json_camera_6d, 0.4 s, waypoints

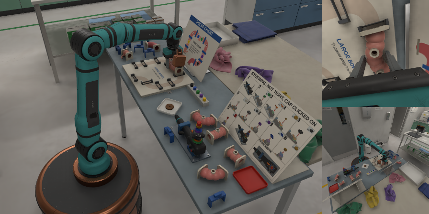R 69 -251 1818, 0 77 64, 93 -24 29, 53. Base. Camera 1848, 0 -78 -63
{"arm": {"position": [0.069, -0.251, 1.818], "rotation": [-0.374, -0.589, 0.716, 0.927, -0.237, 0.290], "gripper": 0.053}, "base": [0.000, 0.000, 0.000]}

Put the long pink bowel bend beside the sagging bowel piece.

{"arm": {"position": [0.071, -0.270, 1.792], "rotation": [-0.383, -0.587, 0.714, 0.924, -0.242, 0.297], "gripper": 0.053}, "base": [0.000, 0.000, 0.000]}
